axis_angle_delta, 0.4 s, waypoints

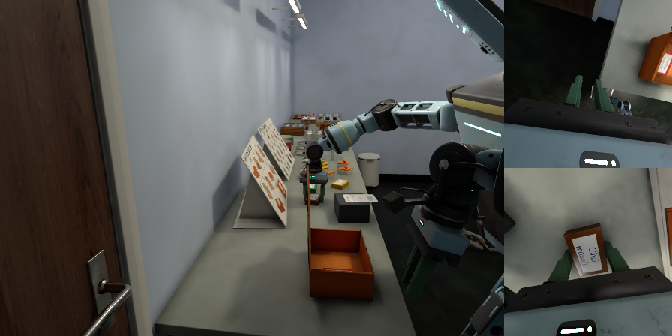R 500 -547 15, -1 0 -100, 97 -26 -1, 58. L 373 331 200, 26 -1 -96, -5 -100 0, 22. Base. Camera 558 873 552, 14 -95 -27, -99 -13 -4

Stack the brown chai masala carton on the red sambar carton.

right position: 0.0 0.0 0.2; rotation: -0.18 -0.66 -0.73 0.5; gripper: 5.0
left position: -0.1 0.0 0.0; rotation: -0.04 -0.99 0.16 0.3
base: -0.1 0.0 0.0
